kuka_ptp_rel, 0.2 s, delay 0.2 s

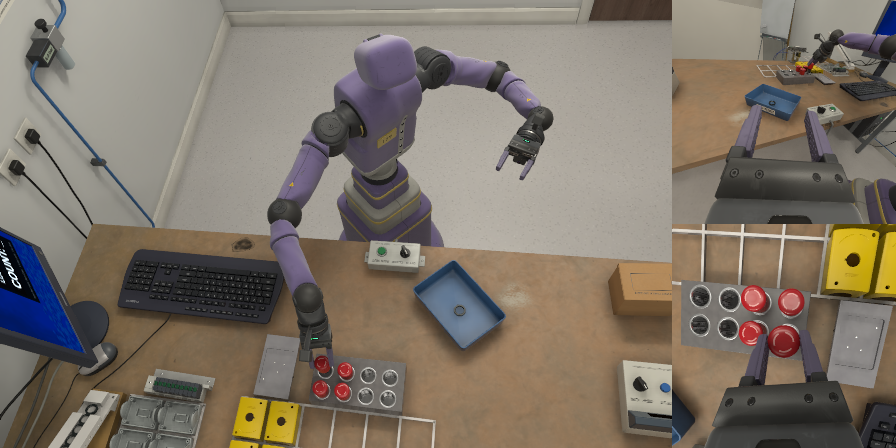R joints 81 70 -72 57 -108 57 23, 452 -511 113, 47 -30 -83, -54 -84 -1, 35. L joints 23 56 -11 107 -44 49 -69, 393 134 210, 37 -93 0, -93 -37 1, 50. Torso joints 292. Camera 898 -565 1421, -47 20 -86, 59 80 -14

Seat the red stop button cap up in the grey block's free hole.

R: PTP_REL {A1 -1.40, A2 -0.50, A3 -0.22, A4 -0.70, A5 0.25, A6 -1.65, A7 0.16}
R: GRIP(25.0)
